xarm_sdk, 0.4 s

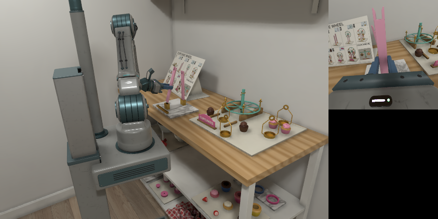R 382 414 1019, 96 13 -24, 11 -99 -10, 23. Base. Camera -108 -881 1464, 30 87 -39, 94 -35 -5
arm.set_servo_cartesian([381.5, 413.6, 1018.8, -157.3, -74.7, -15.9])
arm.set_gripper_position(176)
base.move(0.0, 0.0, 0.0)

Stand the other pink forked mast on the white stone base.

arm.set_servo_cartesian([380.0, 413.4, 1013.2, -157.4, -74.7, -15.7])
arm.set_gripper_position(0)
base.move(0.2, 0.0, 0.0)
